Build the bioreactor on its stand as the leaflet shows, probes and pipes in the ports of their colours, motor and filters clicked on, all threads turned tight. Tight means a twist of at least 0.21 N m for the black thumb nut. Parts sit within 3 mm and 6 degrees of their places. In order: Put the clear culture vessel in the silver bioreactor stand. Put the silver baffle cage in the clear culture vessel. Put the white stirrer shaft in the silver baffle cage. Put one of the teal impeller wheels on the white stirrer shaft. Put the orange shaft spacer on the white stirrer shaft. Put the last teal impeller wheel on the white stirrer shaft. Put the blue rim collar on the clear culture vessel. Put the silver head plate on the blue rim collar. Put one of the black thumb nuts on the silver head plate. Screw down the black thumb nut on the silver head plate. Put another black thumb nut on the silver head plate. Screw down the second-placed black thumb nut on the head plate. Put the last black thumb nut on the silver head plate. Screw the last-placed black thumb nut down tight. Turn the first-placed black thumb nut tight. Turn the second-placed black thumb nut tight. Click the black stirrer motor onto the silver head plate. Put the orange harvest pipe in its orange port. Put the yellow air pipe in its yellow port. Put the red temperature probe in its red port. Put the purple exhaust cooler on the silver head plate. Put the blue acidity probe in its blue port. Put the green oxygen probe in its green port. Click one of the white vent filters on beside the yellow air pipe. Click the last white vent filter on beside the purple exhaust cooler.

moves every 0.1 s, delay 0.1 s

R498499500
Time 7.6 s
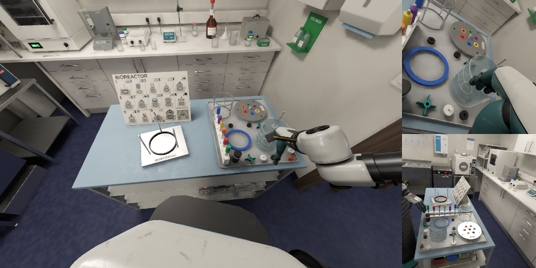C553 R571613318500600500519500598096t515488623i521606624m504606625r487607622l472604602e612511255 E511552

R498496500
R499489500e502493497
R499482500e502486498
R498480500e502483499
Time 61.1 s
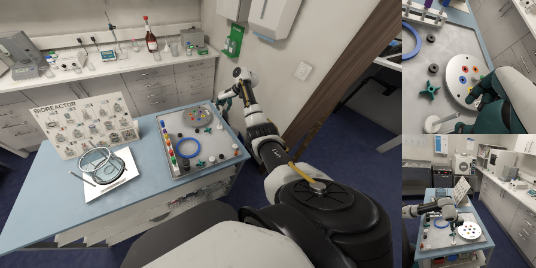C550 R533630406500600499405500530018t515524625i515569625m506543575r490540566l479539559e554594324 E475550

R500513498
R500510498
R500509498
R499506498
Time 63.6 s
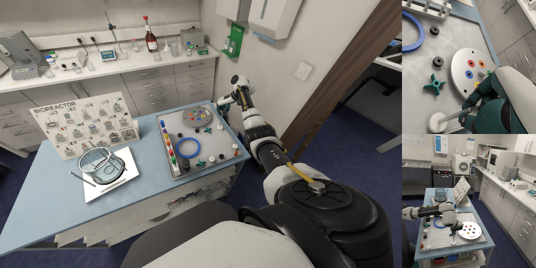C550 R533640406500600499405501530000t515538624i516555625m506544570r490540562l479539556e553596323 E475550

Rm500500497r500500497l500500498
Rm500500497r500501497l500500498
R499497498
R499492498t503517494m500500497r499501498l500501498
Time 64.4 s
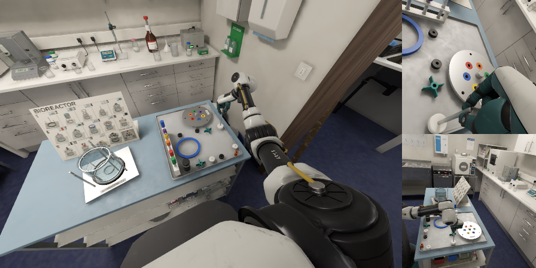C550 R533635406500600499405501531000t515538624i516555625m507544564r490541557l478541552e554595323 E475550

R499464485500510501500
R498463478501514501500
R497463474500516501500
R496464473500517501500
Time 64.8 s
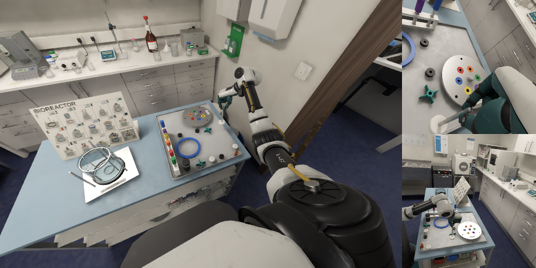C550 R533622401500600500409500542000t515538624i516555625m507545562r490542556l478542551e562599318 E475550

R496467475500517501500
R496471478500515501500
R496474480500513501500
R497477482500512500500
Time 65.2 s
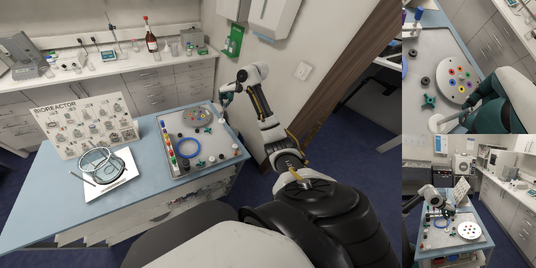C550 R531609392499600501422498562000t515538624i516555625m507545562r490542556l478542551e572601312 E475550

R498480484500511500500
R498482486500509500500
R498485488500507500500
R498488491500505500500
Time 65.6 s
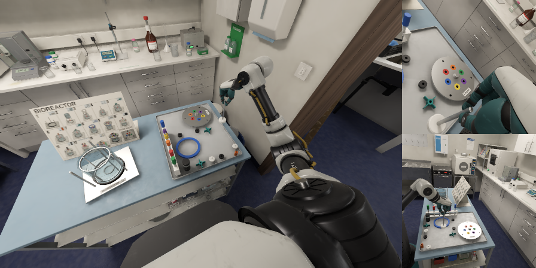C550 R530602386499600502432498573000t515538624i516555625m507545562r490542556l478542551e576601310 E475550

R499490493500504500500
R499493495
hold
Rt504517494r500501500
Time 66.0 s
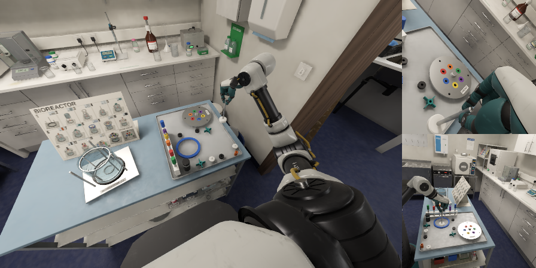C550 R530598383499600502437498577000t515538624i516555625m507545562r490542556l478542551e578600309 E475550

hold
hold
B500500502
B500500508
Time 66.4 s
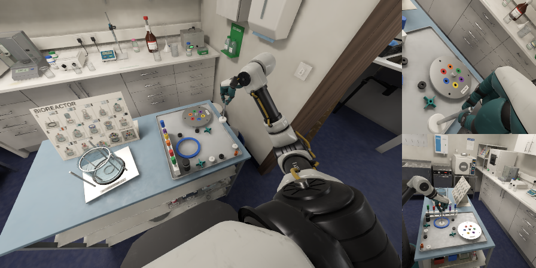C550 R530598383499600502437498577000t515538624i516555625m507545562r490543556l478542551e577600309 E475550

B500500517
B500500526
B500500534
B500500542
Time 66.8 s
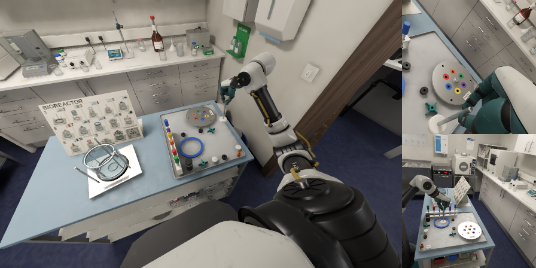C550 R530598383499600502437498577000t515538624i516555625m507545562r490543556l478542551e577600310 E475550

B500500551
B500500558
B500500564
B500500570
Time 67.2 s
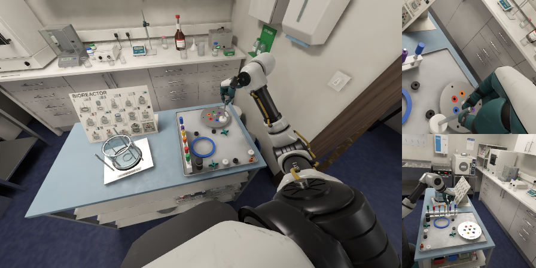C550 R530598383499600502437498577000t515538624i516555625m507545562r490543556l478542551e577600310 E475550

B500500574
B500500577
B500500581
B500500581
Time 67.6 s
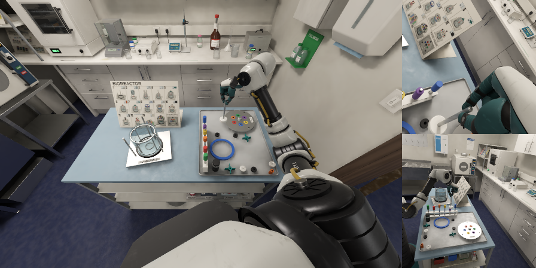C550 R530598383499600502437498577000t515538624i516555625m507545562r490543556l478542551e577600310 E475550

B500500583
B500500582
B500500582
B500500579
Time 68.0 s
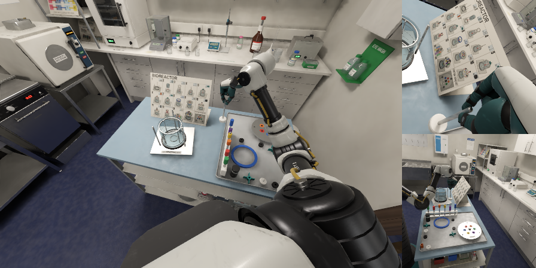C550 R530598383499600502437498577000t515538624i516555625m507545562r490543556l478542551e577600309 E475550

B500500576
B500500572
B500500567
B500500560
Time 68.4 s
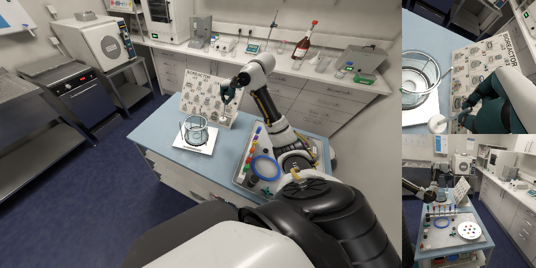C550 R530598383499600502437498577000t515538624i516555625m507545562r490543556l478542551e577600309 E475550

B500500554
B500500546
B500500538
B500500530
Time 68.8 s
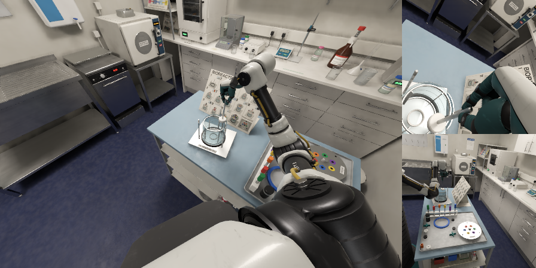C550 R530598383499600502437498577000t515538624i516555625m507545562r490543556l478542551e577600309 E475550

B500500521
B500500512
hold
hold
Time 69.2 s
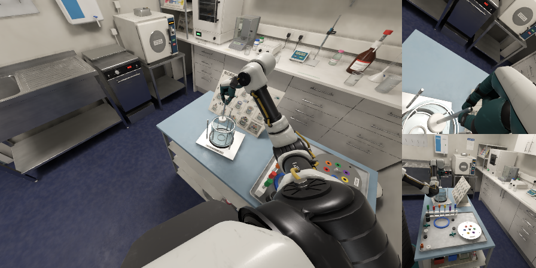C550 R530598383499600502437498577000t515538624i516555625m507545562r490543556l478542551e578600309 E475550

hold
hold
hold
R504499497500502500500
